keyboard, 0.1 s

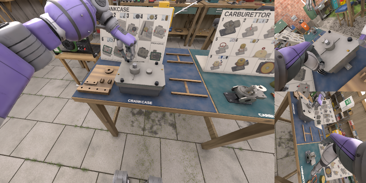R 413 120 111, 36 91 23, -54 0 84, 96, tips 15 -12 123, 21 106 124, 4 106 125, -13 107 122. L -45 258 424, 6 100 -1, -95 6 31, 1, tips 17 -36 124, 17 -58 125, 7 -45 62, -10 -42 56. Base. Camera 363, 0 77 63, 100 0 0

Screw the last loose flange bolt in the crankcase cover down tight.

L> e1 x1
